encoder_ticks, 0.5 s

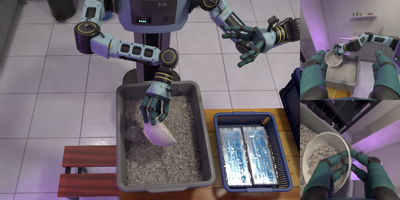R joints 102 7 -94 84 -144 93 -51, 636 -17 1097, 87 -29 -40, 13 -66 74, 0, tips 18 -9 130, 19 6 130, -19 4 129, -19 -9 129. L joints 35 44 21 105 -57 91 -122, 424 266 1226, 24 -97 -7, -97 -24 -3, 112, tips 19 66 131, 19 -66 131, -19 -66 131, -19 66 131. Torso joints 643. Camera 1027 -25 1921, -50 1 -87, 1 100 0
3212,2131,977,3001,412,3109,1467,0,18,-9,130,19,6,130,-19,4,129,-19,-9,129,2447,2546,2292,3241,1404,3084,664,112,19,66,131,19,-66,131,-19,-66,131,-19,66,131,643

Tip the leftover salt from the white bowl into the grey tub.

3339,2007,774,3023,414,3127,1453,0,19,18,112,19,-30,101,-19,-28,105,-19,22,106,2448,2547,2291,3241,1405,3083,665,112,19,66,131,19,-66,131,-19,-66,131,-19,66,131,642
